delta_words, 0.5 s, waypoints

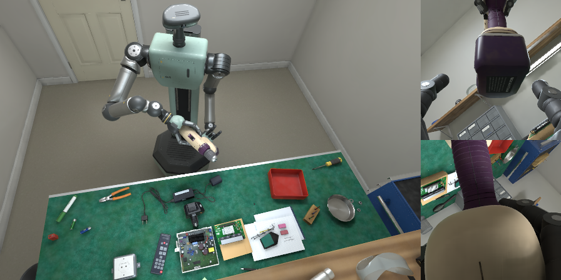R 4 935 643, 83 41 -38, 56 -61 57, 40, tips 0 -34 144, 23 17 145, 0 23 147, -23 30 147. L 78 1140 758, -2 -74 -67, -60 55 -58, 96, tips 0 58 145, 23 -101 131, 0 -56 147, -23 -96 135. Camera 2083, 7 83 56, 100 -9 0

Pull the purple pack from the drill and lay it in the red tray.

R right 14 up 12 away 13 cw 2 tipright 5 close 15t500549474i500476488m500471488r500470489 L right 13 up 36 near 26 cw 1 tipleft 1 open 1t500501500i500498498m500500500r500496496
